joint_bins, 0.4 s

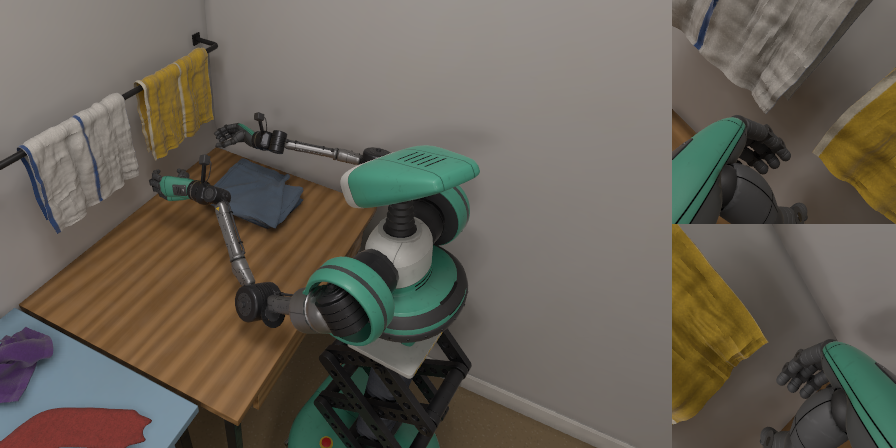R joints 85 31 -73 56 30 -22 123, 832 -172 1022, 64 69 -33, 73 -68 2, 46, tips 15 16 124, 21 77 125, 4 78 125, -12 77 121, -27 80 109. L joints 59 4 -29 72 -22 -50 122, 790 75 1039, 82 -50 -28, -53 -85 -4, 46, tips 15 -17 124, 21 -77 125, 4 -78 125, -12 -78 122, -27 -80 109. Torso joints 217. Base. Camera -238 788 1952, 38 -63 -67, -81 -58 9

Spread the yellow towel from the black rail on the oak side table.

125 127 133 125 121 129 136 122 128 128 128 128 128 128 128 128 128 128 128 128 128 128 128 132 126 123 121 125 126 141 123 128 128 128 128 128 128 128 128 128 128 128 128 128 128 128 128 128 128 128
